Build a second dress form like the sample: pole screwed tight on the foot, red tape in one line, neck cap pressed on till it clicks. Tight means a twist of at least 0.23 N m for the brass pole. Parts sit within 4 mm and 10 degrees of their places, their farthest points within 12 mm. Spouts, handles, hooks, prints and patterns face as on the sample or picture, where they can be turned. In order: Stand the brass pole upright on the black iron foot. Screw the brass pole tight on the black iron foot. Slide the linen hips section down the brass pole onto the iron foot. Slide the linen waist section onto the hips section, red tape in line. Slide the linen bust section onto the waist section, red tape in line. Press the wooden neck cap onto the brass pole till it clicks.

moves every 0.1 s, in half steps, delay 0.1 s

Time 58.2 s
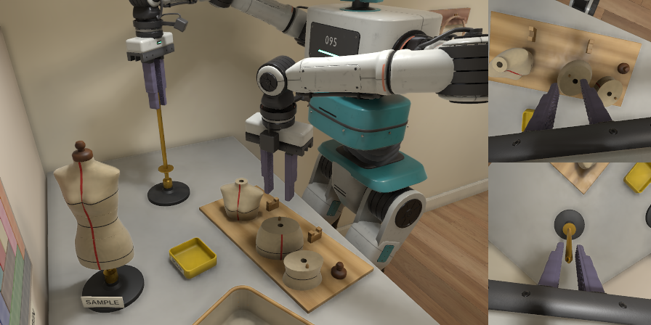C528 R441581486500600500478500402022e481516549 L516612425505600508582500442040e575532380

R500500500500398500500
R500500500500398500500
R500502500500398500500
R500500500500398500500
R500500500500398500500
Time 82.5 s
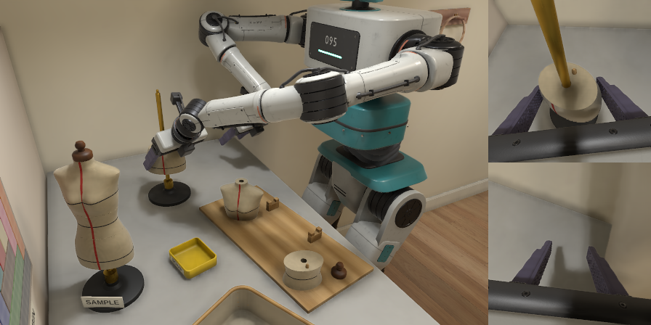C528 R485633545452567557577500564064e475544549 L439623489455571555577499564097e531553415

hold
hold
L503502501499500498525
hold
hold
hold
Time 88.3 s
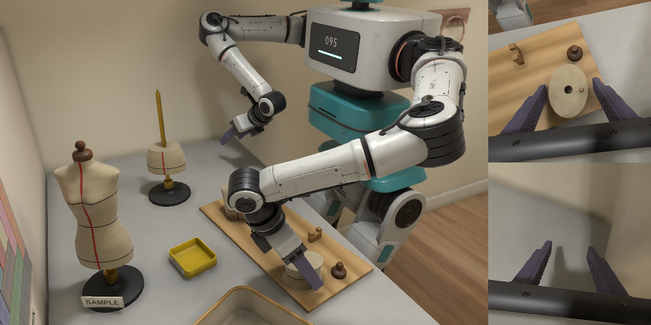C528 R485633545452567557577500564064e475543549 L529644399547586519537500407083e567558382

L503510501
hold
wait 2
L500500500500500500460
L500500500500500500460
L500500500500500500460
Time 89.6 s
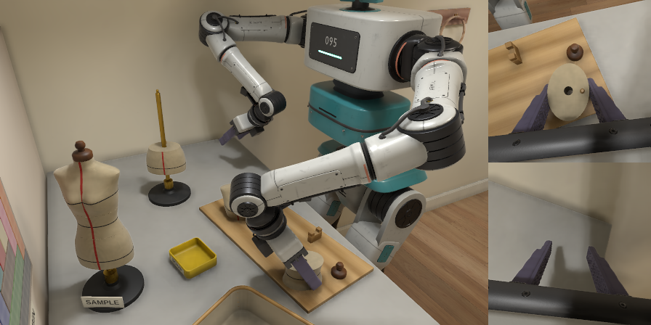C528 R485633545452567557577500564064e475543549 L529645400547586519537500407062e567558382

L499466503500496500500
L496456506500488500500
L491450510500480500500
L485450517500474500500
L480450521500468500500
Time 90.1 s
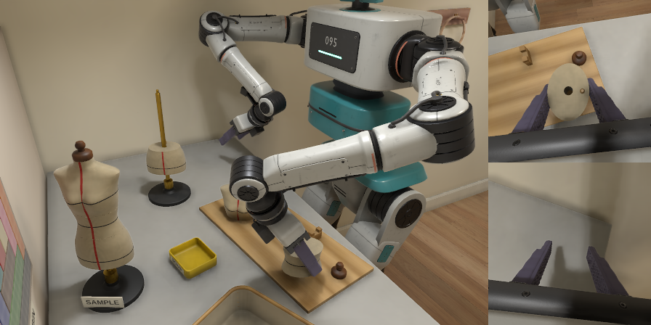C528 R485633545452567557577500564064e475543549 L528634401544587523547500412062e570553380

L477452524501464502500
L474454527501464502500
L472454528502464499500
L469454529502464499500e506480498
L467456532500462500500e505478496
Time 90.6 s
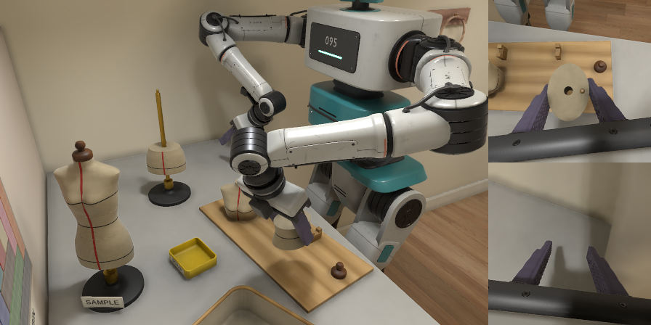C528 R485633545452567557577500564064e475543549 L521621408533587537574500433062e573549379

L466456535500462500500
L464456535501464502500
L462458536501464502500
L462460536502464499500
L461460537502464499500
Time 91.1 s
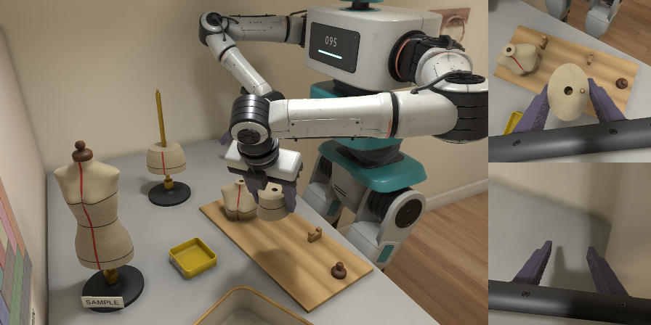C528 R485633545452567557577500564064e475543549 L511609418518587545593501462062e573545379

L459458537501464502500
L458460540501462502500
L458462540502462499500
L458462540502464499500
L455462539501464502500e491476505
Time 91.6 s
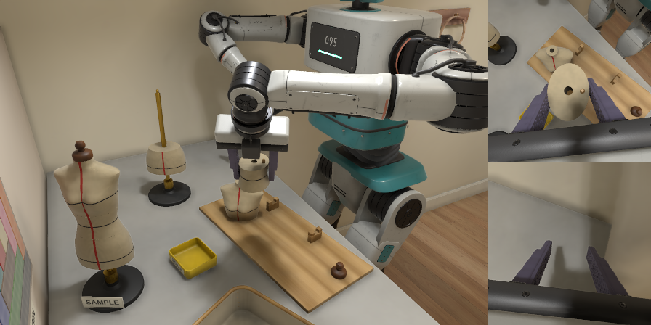C528 R485633545452567557577500564064e475543549 L500598428501587550600500497062e572541380

L455464539501462502500e490474506
L456466541500462500500e490474508
L453466540500464500500
L453466540500464500500
L456466541503462501500
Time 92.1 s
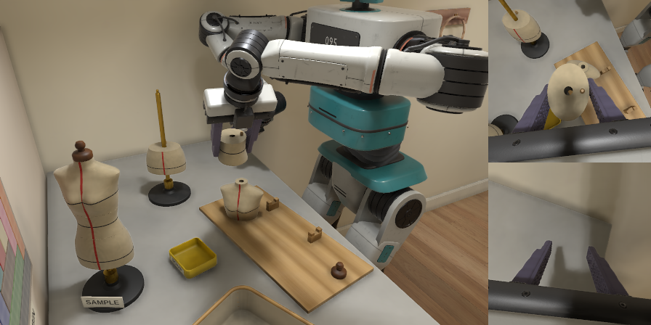C528 R485633545452567557577500564064e475543549 L487588439484587547595501531062e568534383

L455468539503462501500
L455468539501464502500
L455470539500464500500
L455472539500462500500
L455472539500462500500
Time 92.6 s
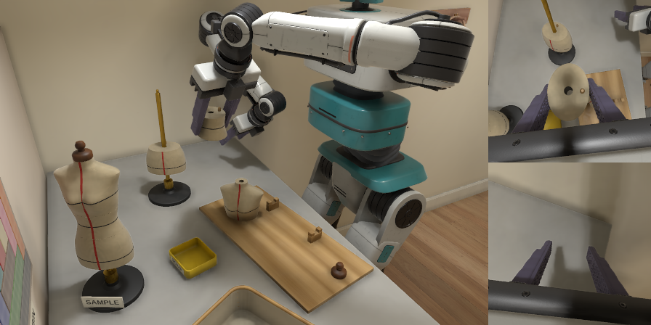C528 R485633545452567557577500564064e475544549 L475580450469587539578501562062e561526389

L455472539501464502500
L456474536501464502500
L458474536502462499500
L458474536502462499500e468456551
L458476536500462500500
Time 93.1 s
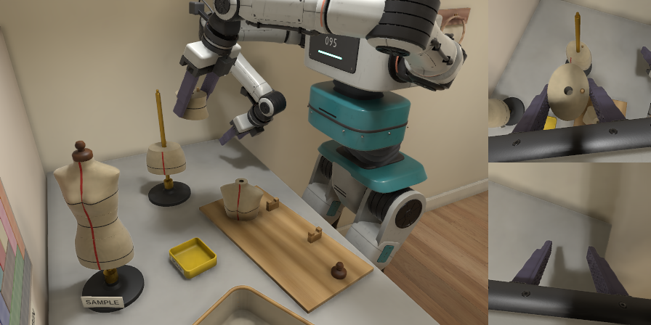C528 R485633545452567557577500564064e475543549 L463573461457587526552500585062e551515400

L462478534500464500500
L467482530500468500500
L473484523501476502500
L482490515501484502500
L492494507500490500500
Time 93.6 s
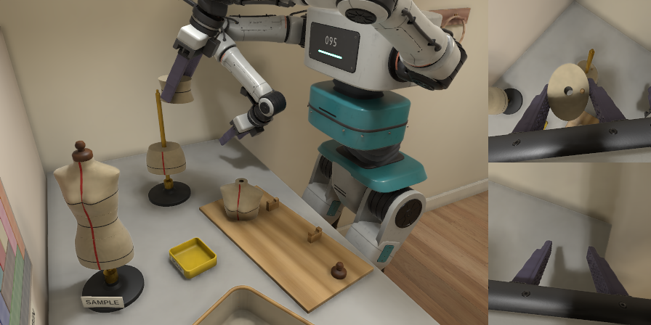C528 R485633545452567557577500564064e475543549 L453568469452587513526500597062e545508414

L496498501500496500500
hold
hold
hold
L498492505500496500500
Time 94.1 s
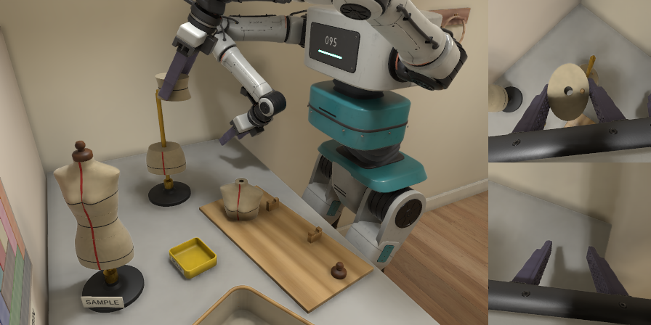C528 R485633545452567557577500564064e475543549 L453567469451587512523500597062e544508414

L492484512500492500500
L481478522500484500500
L472478532500476500500
L466486539497470499500
L463494542498468501500
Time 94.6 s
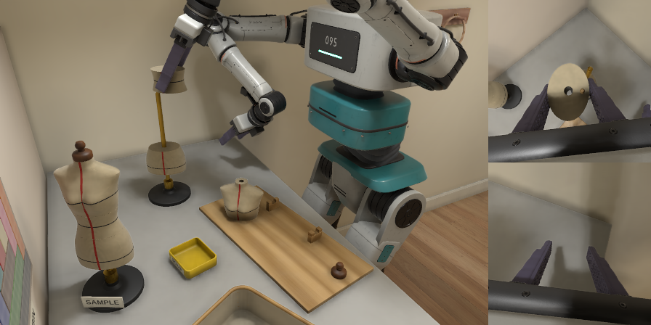C528 R485633545452567557577500564064e475543549 L448563475451587504508500600062e539505428

L465500542498470501500
L469506536498472501500
L478512526498480501500
L488516518501488502500
L495518508501494502500
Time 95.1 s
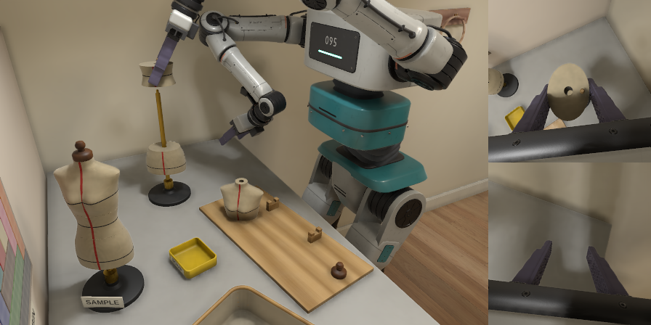C528 R485633545452567557577500564064e475543549 L440564484452587491484502599062e533508446

L496520501500498500500
L498520501
L500518500
L500516500
L500512500
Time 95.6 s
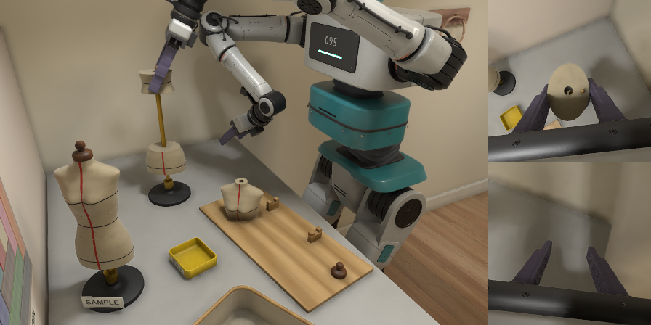C528 R485633545452567557577500564064e475543549 L439569485452587490482501598062e532510446

L500510500
hold
L500510500
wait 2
L500508500
L500506500
L497504499
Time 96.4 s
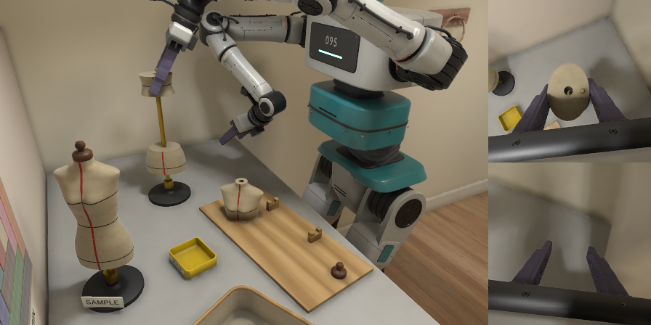C528 R486633545452567557577500564064e475543549 L439570485451587490482501598062e532510446

L496504500
L497504497
L500504496
L502504495
L504504494
